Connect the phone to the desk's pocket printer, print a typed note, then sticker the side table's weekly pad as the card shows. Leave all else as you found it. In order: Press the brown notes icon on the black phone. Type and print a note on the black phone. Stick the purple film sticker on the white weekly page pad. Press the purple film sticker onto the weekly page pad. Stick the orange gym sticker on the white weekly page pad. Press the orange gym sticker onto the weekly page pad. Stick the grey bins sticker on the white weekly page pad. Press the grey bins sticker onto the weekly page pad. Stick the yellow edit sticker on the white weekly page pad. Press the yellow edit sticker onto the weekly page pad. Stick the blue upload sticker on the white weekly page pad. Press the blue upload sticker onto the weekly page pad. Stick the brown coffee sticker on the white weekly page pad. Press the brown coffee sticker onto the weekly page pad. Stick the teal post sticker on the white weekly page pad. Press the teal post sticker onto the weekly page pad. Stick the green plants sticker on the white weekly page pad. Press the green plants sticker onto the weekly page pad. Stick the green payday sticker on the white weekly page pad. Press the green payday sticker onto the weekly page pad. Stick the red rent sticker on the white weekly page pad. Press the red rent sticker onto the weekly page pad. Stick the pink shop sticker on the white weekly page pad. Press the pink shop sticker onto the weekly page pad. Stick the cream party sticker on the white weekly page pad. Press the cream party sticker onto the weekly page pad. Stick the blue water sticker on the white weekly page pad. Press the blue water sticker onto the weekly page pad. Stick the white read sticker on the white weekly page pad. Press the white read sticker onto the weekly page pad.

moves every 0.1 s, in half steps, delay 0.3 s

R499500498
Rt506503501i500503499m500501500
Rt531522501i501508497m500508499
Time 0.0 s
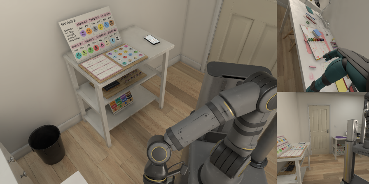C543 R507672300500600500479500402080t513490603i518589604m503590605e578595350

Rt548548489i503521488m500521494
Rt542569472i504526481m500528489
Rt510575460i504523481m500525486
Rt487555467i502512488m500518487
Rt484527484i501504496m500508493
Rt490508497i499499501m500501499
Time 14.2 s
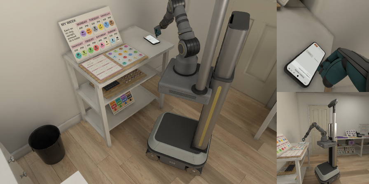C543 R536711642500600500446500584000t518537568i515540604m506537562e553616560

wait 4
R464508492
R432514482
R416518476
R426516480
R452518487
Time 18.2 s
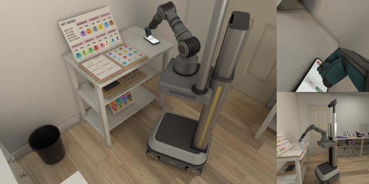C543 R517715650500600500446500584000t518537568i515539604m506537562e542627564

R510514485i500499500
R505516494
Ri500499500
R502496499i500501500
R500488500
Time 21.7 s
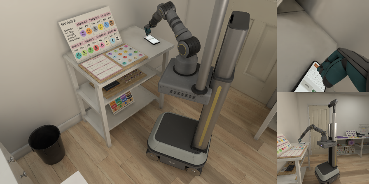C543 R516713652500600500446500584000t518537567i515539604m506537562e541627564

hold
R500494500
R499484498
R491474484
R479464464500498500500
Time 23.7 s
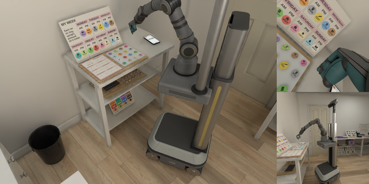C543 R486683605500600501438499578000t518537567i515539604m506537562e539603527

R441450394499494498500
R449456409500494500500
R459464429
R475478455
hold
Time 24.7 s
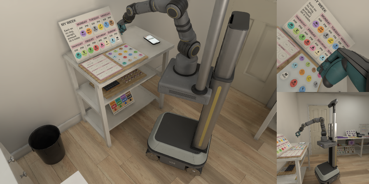C543 R470669576500600500434500575000t518537567i515539604m506537562e544600507

hold
R499502502
hold
hold
hold
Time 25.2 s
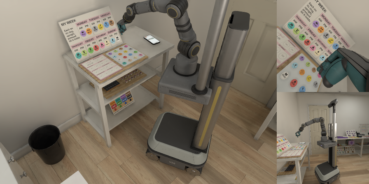C543 R470669576500600500434500575000t518537567i515539604m506537562e544600507

hold
Rt500500502i499504501
Rt499499514i498516504
Rt497485532i497530504
Rt496461534i499543500
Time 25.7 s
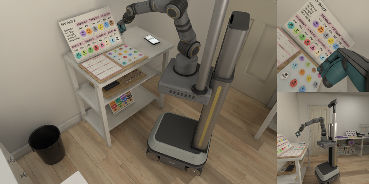C543 R470669576500600500434500575000t518537567i515539604m506537562e544600507

Rt497457521i500534497
Rt498467506i501522496
Rt499483498i500510497
hold
hold
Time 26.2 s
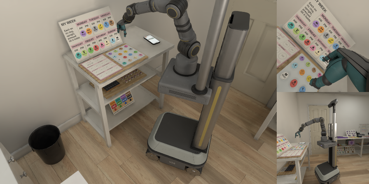C543 R470669576500600500434500575046t514501605i513582606m506537562e544600507

hold
hold
hold
hold
hold
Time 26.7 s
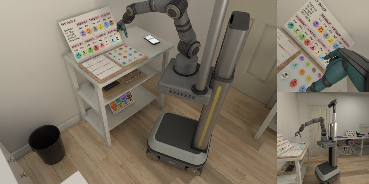C543 R470669576500600500434500575060t513490603i513587604m506537562e544600507

hold
hold
hold
hold
Rt500502501i500499500
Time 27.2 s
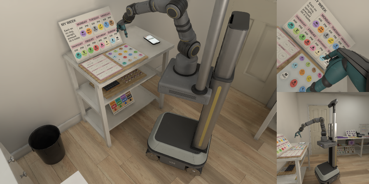C543 R470669576500600500434500575060t513489603i513587604m506537562e544600507

R493510504500498500500t500509500i500494501
R486520508500496500500t500514496i500489494
R473538514500492500500t500514489i500490490
R464552519500490500500t500512488i500493488
R456564521498488501500t500509491i500493490
R454570521498488501500t500504495i500497494
R454572520498488501500t500502498i500497497
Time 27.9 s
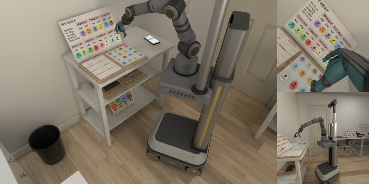C543 R467673577500600500432500573037t513505597i513572599m506537562e541601508

R454574520501488502500t500502499i500497499
R454576520501488502500t500505500i500498500
R454580521501488502500t500502500i500498500
R454584521500488500500t500502500i500498500
R454586521501488502500t500499500i500499500
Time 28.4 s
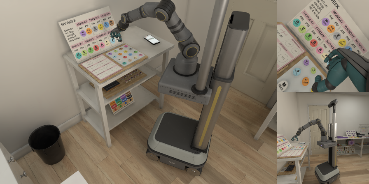C543 R458687581500600500426500567027t513512590i513566591m506537562e531607515

R452588520501488502500
R454586520501488502500
R459576518501490502500
R468562513
R482538509501496502500
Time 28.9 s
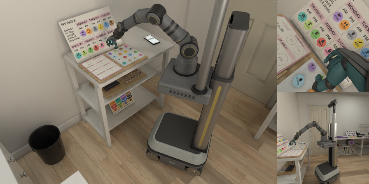C543 R448704585500600500421500561024t513514591i513565591m506537562e521616525

R491518505
hold
hold
hold
hold
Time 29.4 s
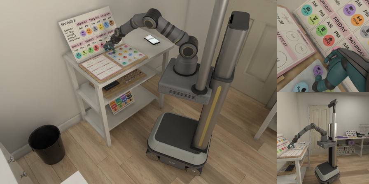C543 R444714588500600500418500558025t513513591i513565591m506537562e517625531

hold
R500498500
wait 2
R501506498
R501514498t501502500i501497500
R501520498t501508500i501492500
R502518499t501508500i500496500
R501512502t500502499i500498499m500500499
Rt500497500i500498500m499500500
Rt500500501i500495500
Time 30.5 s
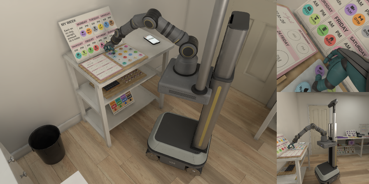C543 R443716587500600500418500558021t513516591i514562592m506537562e516625532

Rt500502501m500500501
Ri500497500
Rt501504500i500499500
hold
Rt501500500i500498499
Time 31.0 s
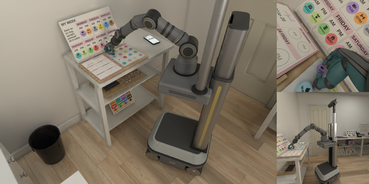C543 R443717587500600500418499558014t514520590i514557592m505537562e516626532

Rt500501500i501495498m500500497
hold
R502492499t500502500
R501482496t500502500i501495499m500500497
R491478482500506500500t500502500
R477482463500512500500t500503500m500500497
R460486434499520498500t500500501i499503501m500500504
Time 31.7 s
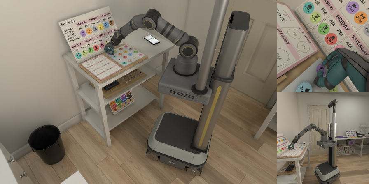C543 R443717587500600500418500558010t514523589i515554591m505537560e516626532

R448488413499524498500
R440486399500528500500e465552373
R453490422500522500500
Rm500500501
hold
